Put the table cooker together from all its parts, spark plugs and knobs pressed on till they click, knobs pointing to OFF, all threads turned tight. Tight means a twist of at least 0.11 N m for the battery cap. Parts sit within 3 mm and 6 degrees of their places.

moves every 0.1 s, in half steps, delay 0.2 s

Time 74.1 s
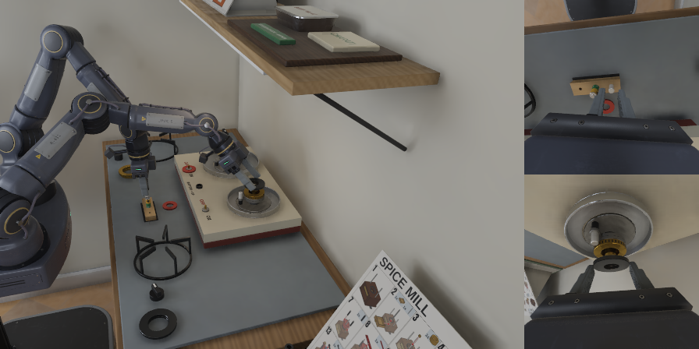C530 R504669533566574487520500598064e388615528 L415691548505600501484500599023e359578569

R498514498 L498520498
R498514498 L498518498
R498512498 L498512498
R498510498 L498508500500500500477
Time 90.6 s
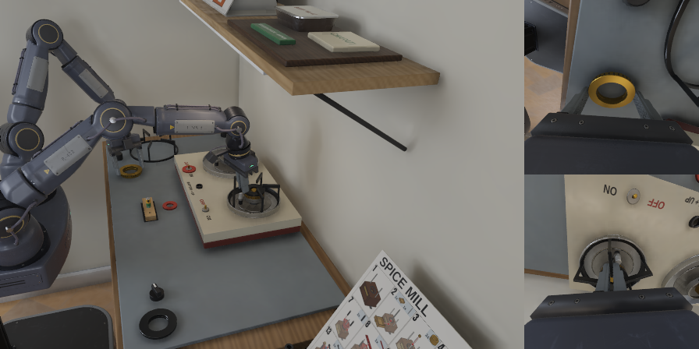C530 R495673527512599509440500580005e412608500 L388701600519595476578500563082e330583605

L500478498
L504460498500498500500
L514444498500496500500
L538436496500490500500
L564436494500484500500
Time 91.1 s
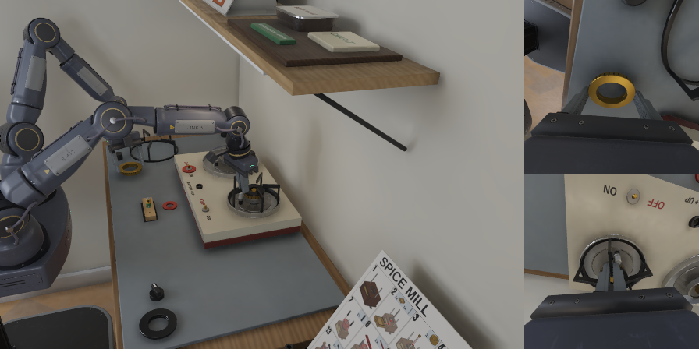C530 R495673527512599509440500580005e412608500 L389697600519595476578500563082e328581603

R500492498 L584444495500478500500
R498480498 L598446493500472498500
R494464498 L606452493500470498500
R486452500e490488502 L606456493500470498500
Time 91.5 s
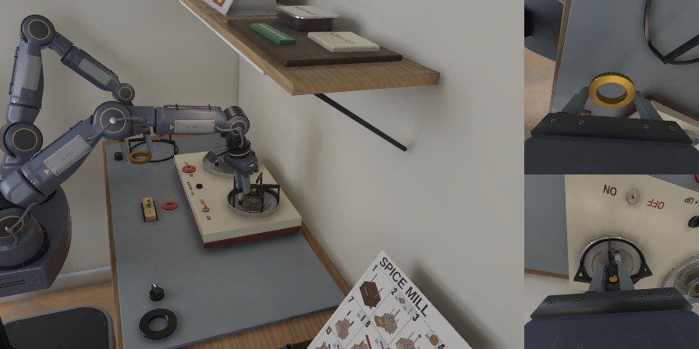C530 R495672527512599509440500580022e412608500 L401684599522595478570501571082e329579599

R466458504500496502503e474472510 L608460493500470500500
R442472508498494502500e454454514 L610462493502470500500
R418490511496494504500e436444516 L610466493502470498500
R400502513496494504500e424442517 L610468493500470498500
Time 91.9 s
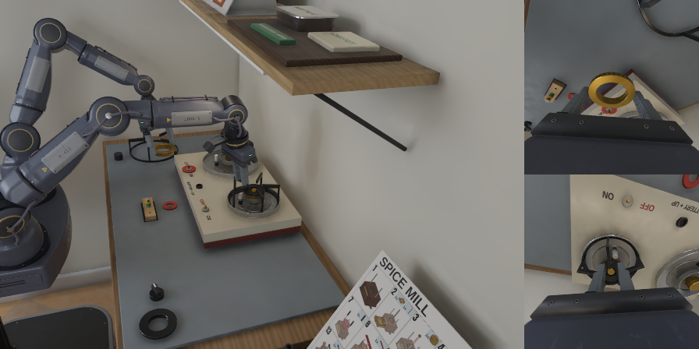C530 R492664528512599509439500579022e409604501 L424675598526595483553501585082e341581598

R392514515496492504500 L610470495500470498500
R390522515496492504500 L608472495500470498500
R388528515494492506500 L612476493500468498500
R390530513494492506500 L610482493500468500500
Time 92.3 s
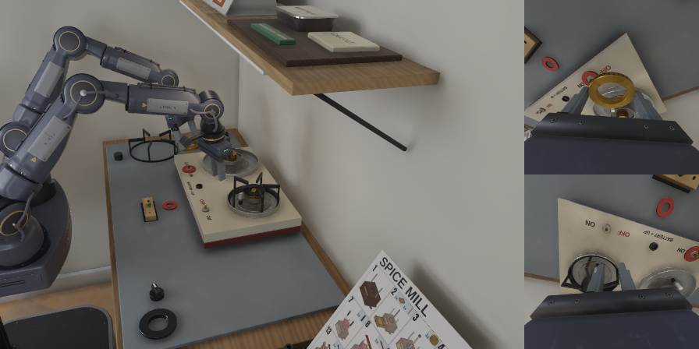C530 R473664531509599507435500576025e393591504 L447669597529595489534500594082e357586594

R390534515496490506500e436478510 L602492495502472500500
R390536515496490506500 L588500495502476498500
R394536513496492504500 L564510496500482496500
R394538515496492504500 L546518496500488498500
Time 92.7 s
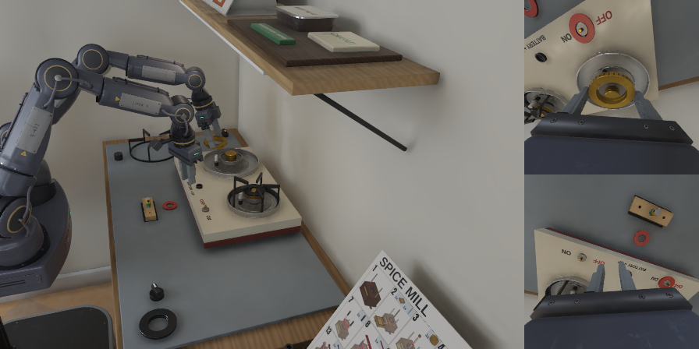C530 R449671535505600505430500572025e378584505 L471666595530595496512500599082e376597587

R406536513496494504500 L524520500500492498500
R422534511496494504500 L510516500
R438532508496496504500e474504516 L500508500
R452530506498496502500e480506518
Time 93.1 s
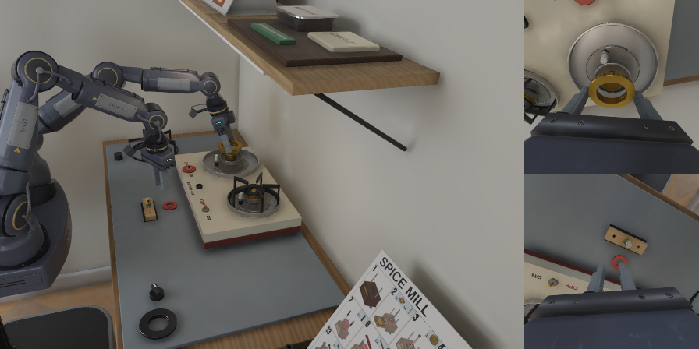C530 R428679538502600502427500568025e366581506 L481670595531595499502500600082e386607583

R472522502
R486516500500498502500
R494508498
hold
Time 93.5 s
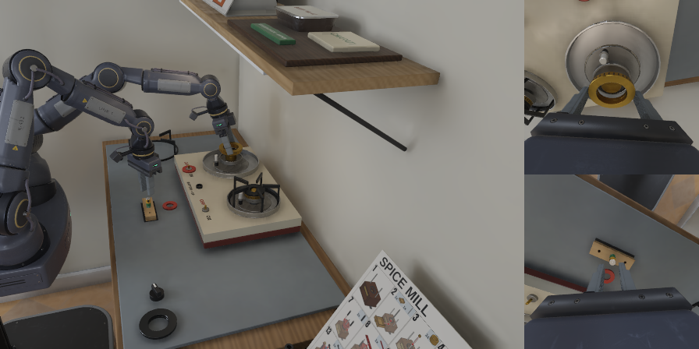C530 R418685539501600500425501566025e361581508 L482671595531595499502500600082e386607583

R498498498
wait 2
R500502500 L500500498500500502500
R502508500500502498500 L500504498
R502514498 L500512498
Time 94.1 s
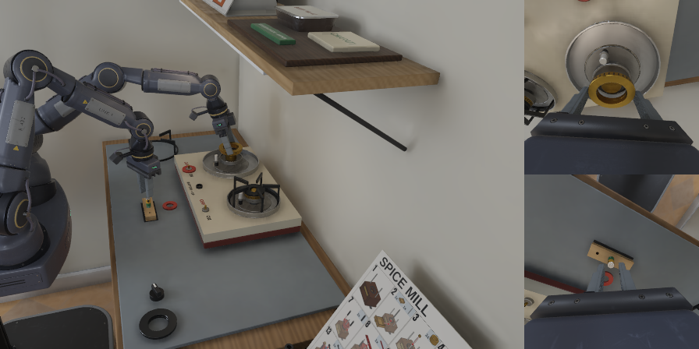C530 R417687540500600500424500565025e362582509 L482671595531595499502500600082e386607583

R502518498 L498514498
R500520498 L498516498
R498518500 L498516498
R498512500 L498516498
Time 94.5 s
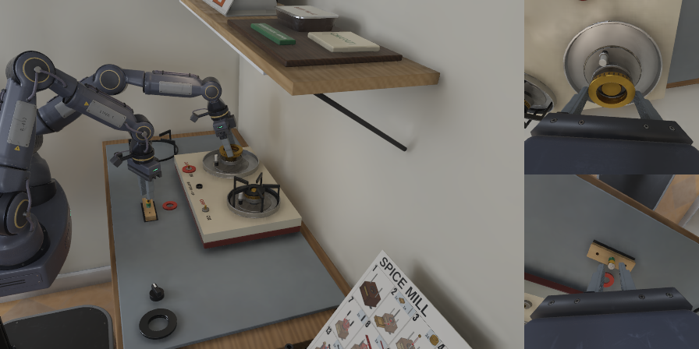C530 R418689540501600500425501566025e363583510 L482674595530595499502500600082e387609583

R500508498500500500483 L498512498
L498508498
R498500498 L498504498
hold
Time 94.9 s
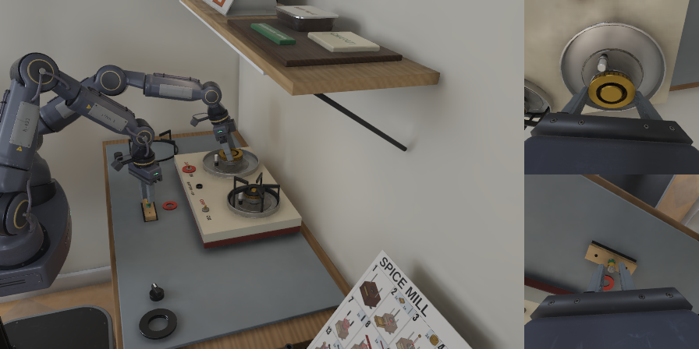C530 R418693540501600500425501566025e364584512 L482677595530595499502500600082e387609583

L498498498
hold
R500498498502500500495
R500498498502500500504
hold
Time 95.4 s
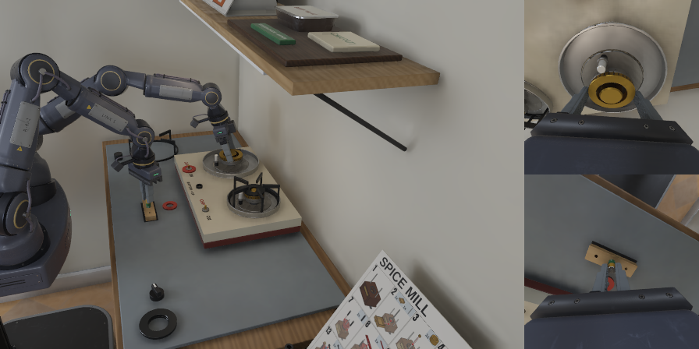C530 R418693540501600500425501566013e364584512 L482678595530595499502500600082e387610583

hold
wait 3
R498490498 L498498498500500500513
R498480500
R500462500
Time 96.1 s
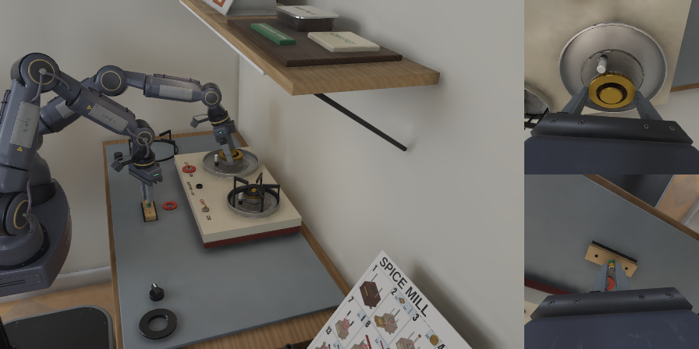C530 R418693540500600500425500566013e364584511 L482678595530595499502500600082e387610583

R506448500
R522438506e496494490
R542436514
R566442522 L498492498
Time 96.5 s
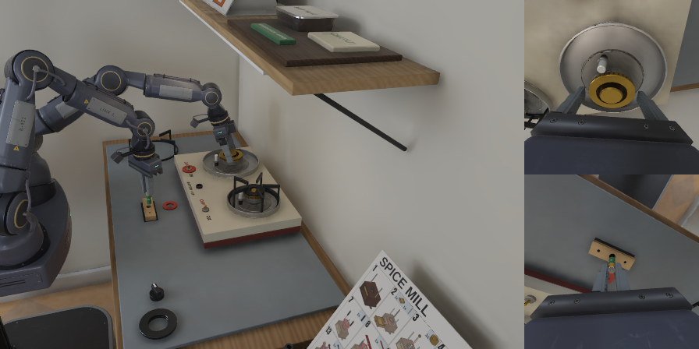C530 R419684540500600500425500566013e363581508 L482678595530595499502500600095e387610583

R584452527 L498482498
R596462531 L488466498
R594472533500500500500 L472458500
R584482531 L448456500502500502500
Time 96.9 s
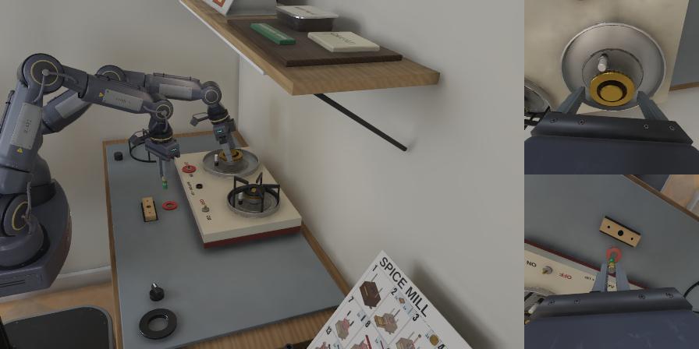C530 R434673545500600500425500566013e369584509 L482676595530595499502500600095e387609583

R574490527e564552522 L426460499
R558498520e552546518 L408466497500500504500
R544506514e542540514 L396470499
R526510508 L394474499500500504500
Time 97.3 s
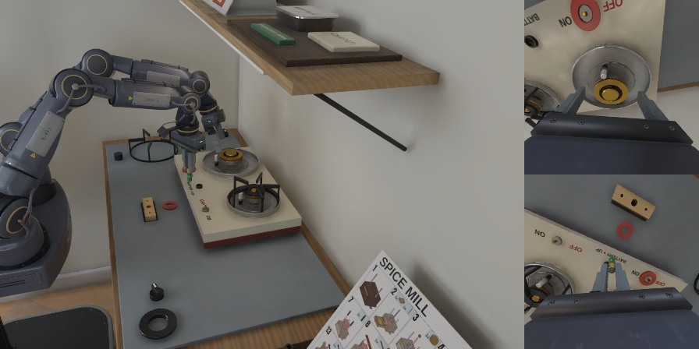C530 R452670551500600499425500566013e383593514 L470668595530595500502500600095e378598584

R512512502 L394478499
R502506500 L406482497500500504500
L418484497
R500498498500498500500 L436488498
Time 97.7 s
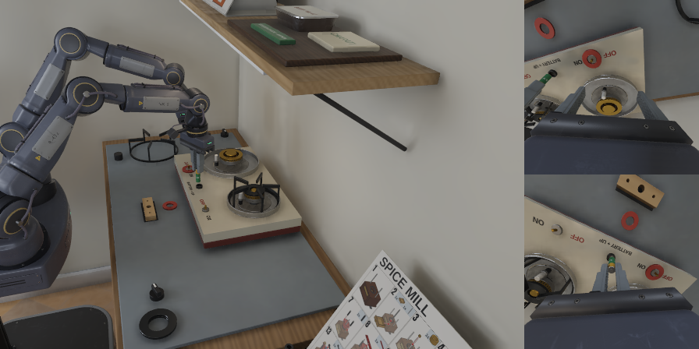C530 R457672553500600500425500566013e389599516 L448663595528596500501500600095e359583587

R500498498 L450490498
L468492498500500502500
L478494498
hold
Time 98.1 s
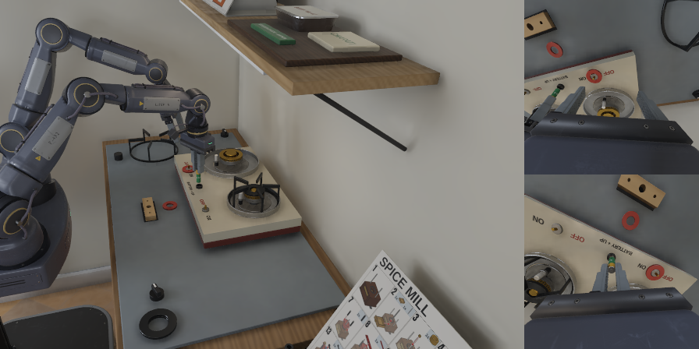C530 R457672553500600500424500565013e390599516 L436660595527596500501500600095e347577587

hold
hold
hold
L498498498
hold
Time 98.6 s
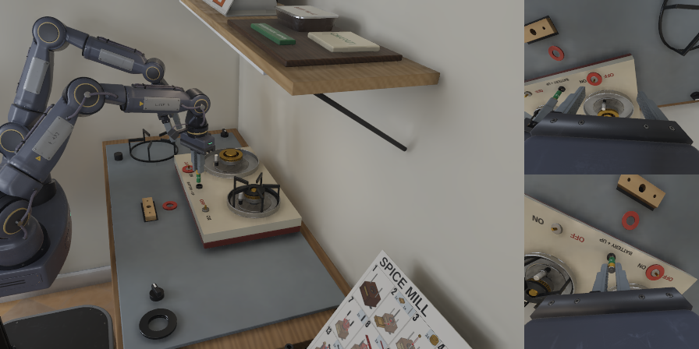C530 R457672553500600500424500565013e389599516 L434660595526596500501500600095e345577587

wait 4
R498500498
R500504498
R500508498
R500510498500500498500
R498510496
R498510496
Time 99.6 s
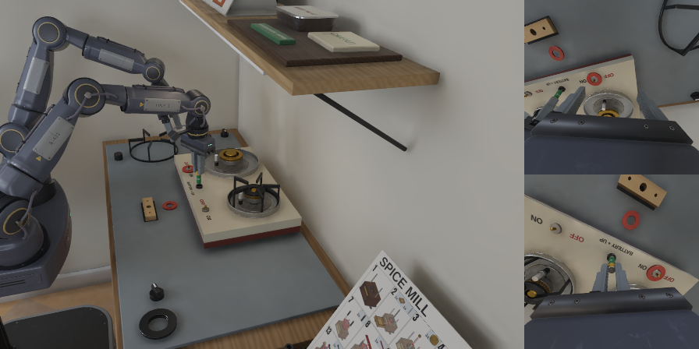C530 R457673553500600500424500565013e390600516 L434660595526596500501500600095e345576587

R500510498
R500510498
R498510498
R498510498
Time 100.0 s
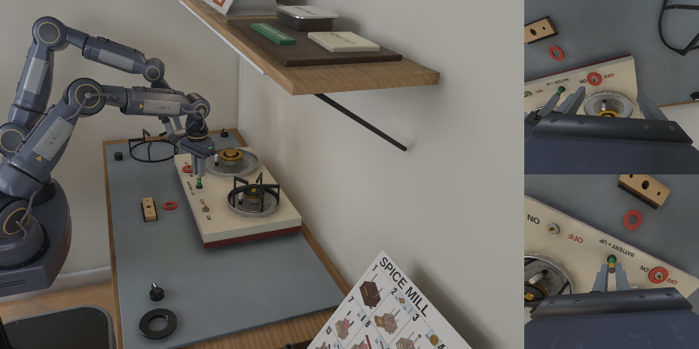C530 R458676553501600500424501565013e390600516 L434660595526596500501500600095e345576587

R498510498
R498510498
R498510498
R498510498
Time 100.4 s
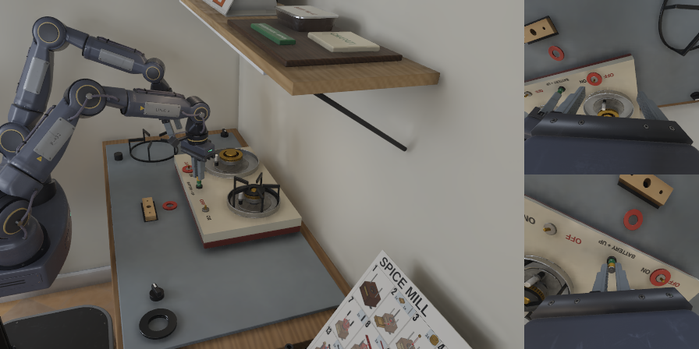C530 R457678553501600500424501565013e390601517 L434660595526596500501500600095e345576587

R498510498
R498510498
R498510498
R500510498
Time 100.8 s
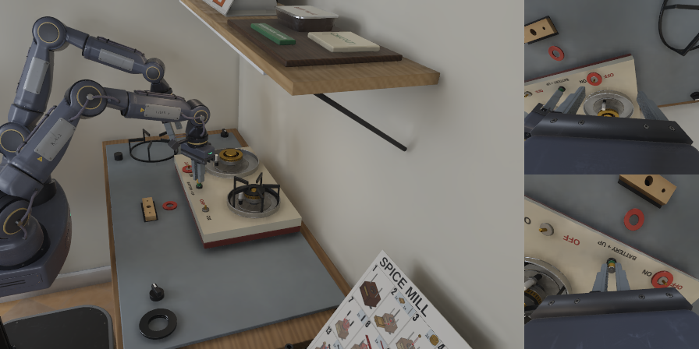C530 R457681553501600500424501566013e390601517 L434660595526596500501500600095e345576587

R500510498
R498510498
R498506498
R498504498
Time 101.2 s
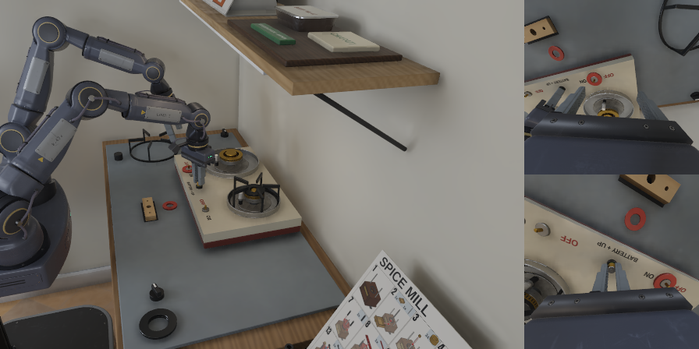C530 R458683553501600500424501565013e391602518 L434660595526596500501500600095e345576587

hold
hold
hold
hold
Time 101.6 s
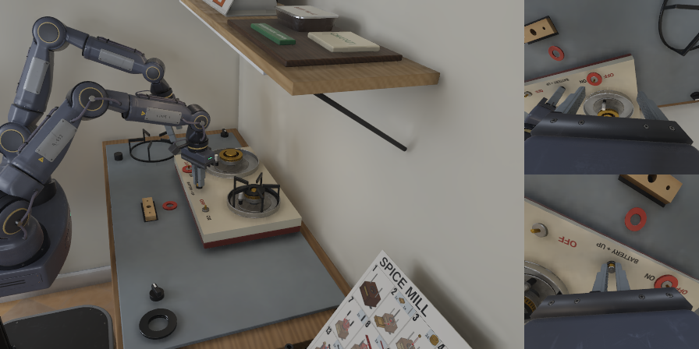C530 R457685553501600500424501565013e391603518 L434660595526596500501500600095e345576587

hold
R498498498500500500512
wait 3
R500498498
R500492498
R498482498
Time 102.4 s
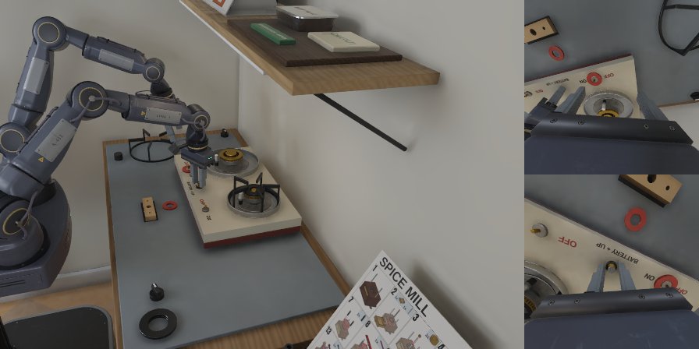C530 R457684553501600499424501565025e391603518 L434660595526596500501500600095e345576587

R498468498
R498460498
R500460498
R498464496
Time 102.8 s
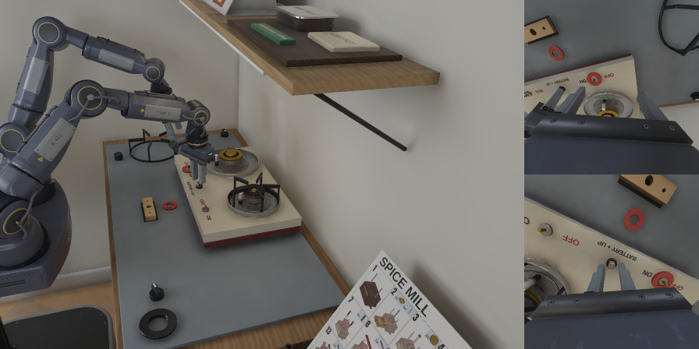C530 R457680553501600500424501565025e390601517 L434660595526596500501500600095e345576587

R500472496
R498484498
hold
R498498498
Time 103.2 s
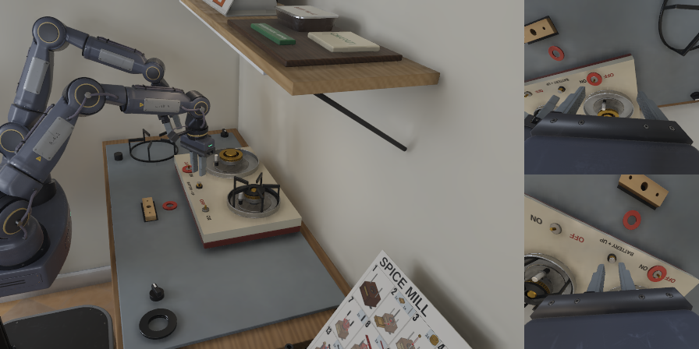C530 R458674553501600500424501565025e390599515 L434660595526596500501500600095e345576587

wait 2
B500502500
B500511500
B500526501
B500541502
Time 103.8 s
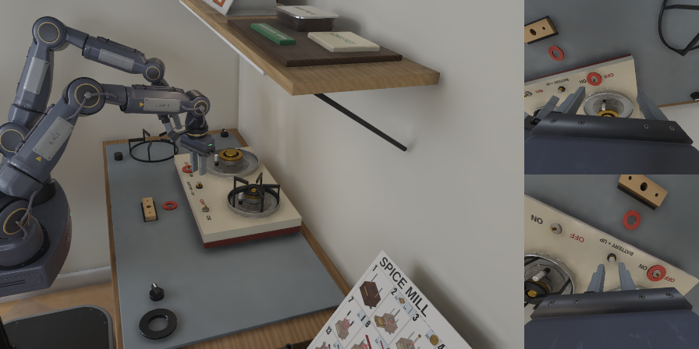C530 R457673553501600500424501565025e390599516 L434660596526596500501500600095e345576587

B500553502
B500558502
B501555502
B501547501
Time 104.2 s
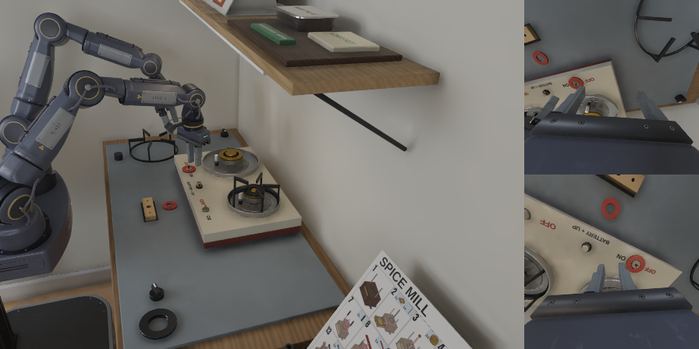C530 R451673571501600500424501565025e385599530 L427660613526596500501500600095e339576602

B500536501
B500520501
hold
hold
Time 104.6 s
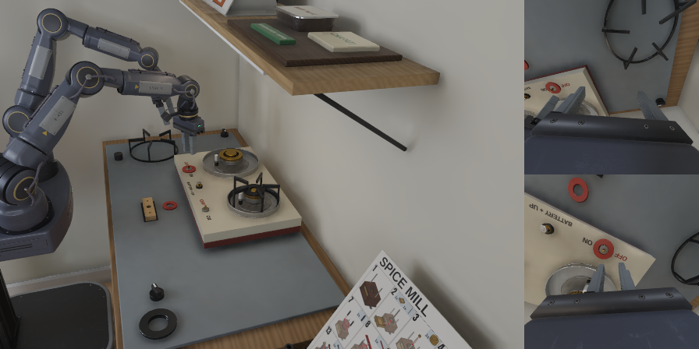C530 R445674590501600499424501565025e378599550 L421660632526596500500500600095e333576621

hold
hold
hold
hold
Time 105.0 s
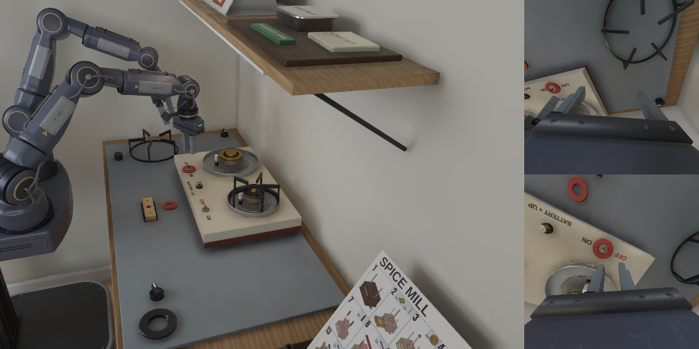C530 R445673589501600500424501565025e378599551 L421660631526596500500500600095e332576623

hold
R496494492500502500500 L504500504500498498500
R494492484500506500535 L510504512500498498460
R491496466500512500500 L522512526500494496460
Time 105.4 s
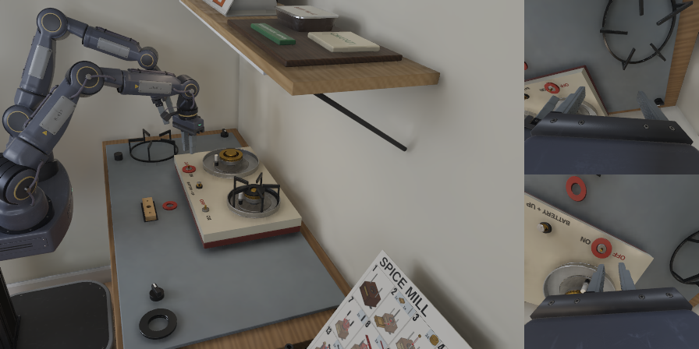C530 R445673590501600499424501565025e378599552 L421660632526596500500500600095e332576623

R487502448500518500500 L533518541500492492460
R479510428500526500500 L545524557500490490460
R475518416502530500500 L557528569502486488467
R474526406502534500500 L563532577502484486500
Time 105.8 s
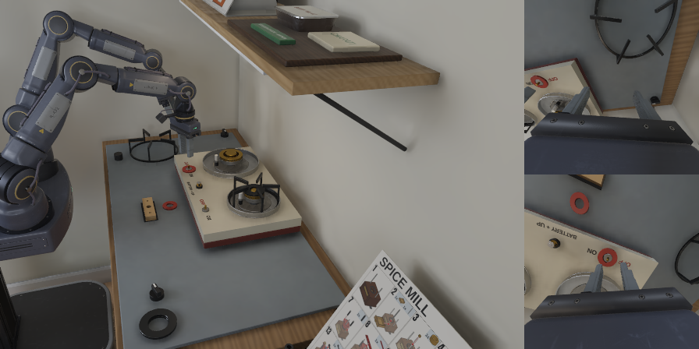C530 R443673582501600499431501572039e375595549 L427663639530595501496500600073e336579624

R472532402500536500500e478472478 L567534583502484484500
R472542406498534500500e484482486 L567534585502484484500
R473552414500532500500e496490488 L567536585504484484500
R479558430500524502500e510500494 L567536583504484484500
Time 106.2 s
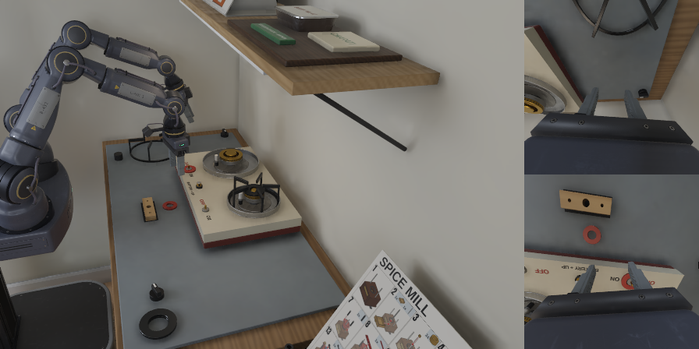C530 R437680562501600500451500587060e370587543 L441670656539592506485500599047e346587630

R485560448500518502500 L567536585504484484500
R490556470500510500500 L567538585504484484500
R494546484500506500500 L563538579504484486500
R496532492 L557536571506484486500
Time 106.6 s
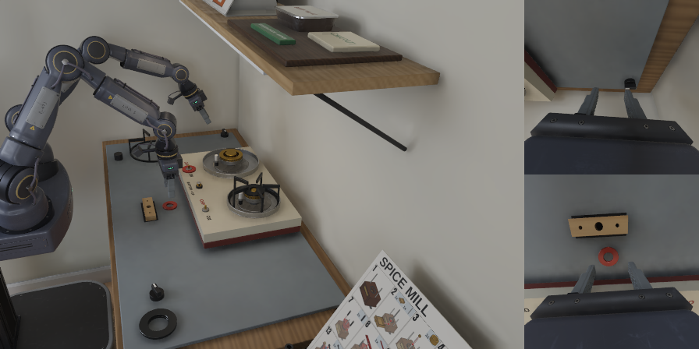C530 R433692550500600500466500594060e370586541 L455679674547587513474500596047e357600636

R498518496 L547532559506488488500
R498508498 L535530547504490490500
L525530534
L516522518502496496500
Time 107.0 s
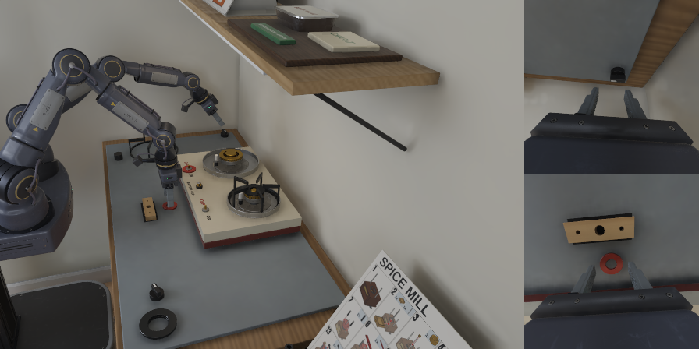C530 R433698548500600500468500595060e374588542 L466687688553583520464500593047e367617640

L506514508
hold
L498500498
hold
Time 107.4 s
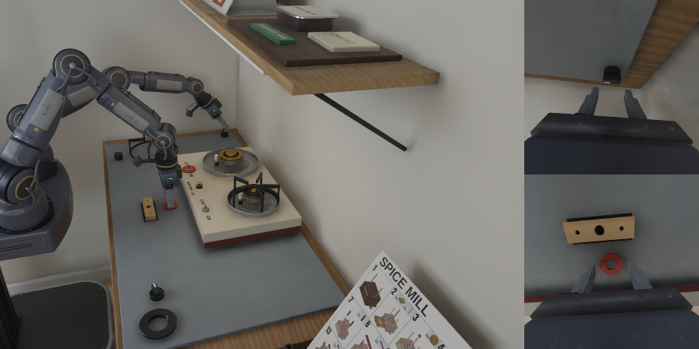C530 R433699548500600500467500595060e374588542 L469691692554581522462500593047e371627641

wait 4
L498496496
hold
hold
hold
